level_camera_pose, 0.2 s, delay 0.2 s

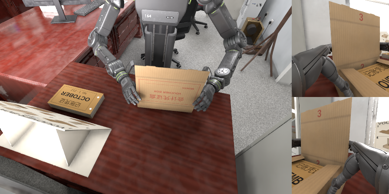R -12 514 439, 73 56 -39, -5 -52 -85, 81, tips 10 -31 88, 19 110 89, 3 111 90, -10 111 88, -26 105 69. L 196 513 414, -80 56 -21, 15 52 84, 81, tips 10 31 89, 19 -111 89, 3 -111 91, -11 -111 87, -26 -106 69. Base. Camera 1399, 1 76 65, 100 -1 0
R497629360573556461495448415081t500500500i500500500m500500500r500500500l500500500 L549628353420556479515552584081t500500500i500500500m500500500r500500500l500500500 B500500500

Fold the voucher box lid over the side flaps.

R500625363579544457505425434081t507500501i499501501 L548625357413544477521575563081t507500501i501502501l501500500
